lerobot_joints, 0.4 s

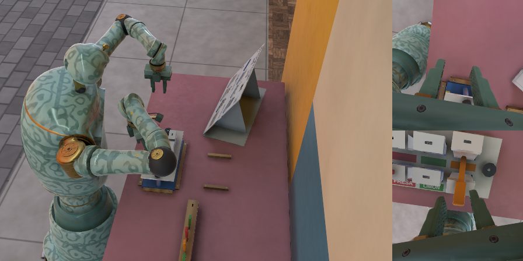R joints 116 25 -84 139 -120 113 69, 323 -72 994, 20 0 -98, 15 -99 3, 35. L joints 118 65 -92 132 143 -117 4, 383 259 991, 0 0 -100, 98 -22 0, 38. Torso joints 247. Base. Camera 386 -1251 2244, 8 70 -71, 100 -10 1
{"right_j1.pos": 116.3, "right_j2.pos": 24.5, "right_j3.pos": -84.2, "right_j4.pos": 139.4, "right_j5.pos": -120.0, "right_j6.pos": 113.1, "right_j7.pos": 68.9, "right_grip.pos": 32, "left_j1.pos": 118.2, "left_j2.pos": 64.8, "left_j3.pos": -92.3, "left_j4.pos": 131.5, "left_j5.pos": 142.8, "left_j6.pos": -116.6, "left_j7.pos": 3.5, "left_grip.pos": 35, "t1.pos": 246.7, "forward.pos": 0.0, "left.pos": 0.0, "turn_left.pos": 0.0}

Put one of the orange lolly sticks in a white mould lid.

{"right_j1.pos": 116.2, "right_j2.pos": 21.0, "right_j3.pos": -83.8, "right_j4.pos": 140.1, "right_j5.pos": -124.2, "right_j6.pos": 119.2, "right_j7.pos": 90.4, "right_grip.pos": 35, "left_j1.pos": 118.2, "left_j2.pos": 64.8, "left_j3.pos": -92.3, "left_j4.pos": 131.5, "left_j5.pos": 142.8, "left_j6.pos": -116.6, "left_j7.pos": 3.5, "left_grip.pos": 35, "t1.pos": 246.7, "forward.pos": 0.0, "left.pos": 0.0, "turn_left.pos": 0.0}
